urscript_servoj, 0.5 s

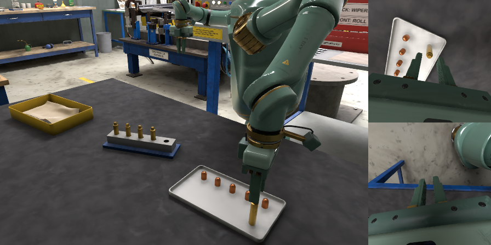R joints 96 59 -69 130 142 -130 48, 420 -239 194, 1 0 -100, -94 35 -1, 16. L joints 57 129 -95 90 142 -58 -57, 117 707 98, 0 1 -100, 34 94 1, 33. Torso joints 194. Base. Camera 204 1190 486, 13 -89 -44, -99 -14 0
servoj([1.6828, 1.0226, -1.1994, 2.2682, 2.4714, -2.2636, 0.8456]) # right
rq_move(217) # right
servoj([1.0035, 2.2428, -1.6587, 1.5738, 2.4710, -1.0174, -1.0009]) # left
rq_move(179) # left
set_torso([0.194])
set_base([0.000, 0.000, 0.0000])

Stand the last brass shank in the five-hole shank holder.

servoj([1.0500, 2.1664, -1.7583, 1.5487, 2.4213, -0.9131, -1.0249]) # left
set_base([0.000, 0.000, -0.0002])
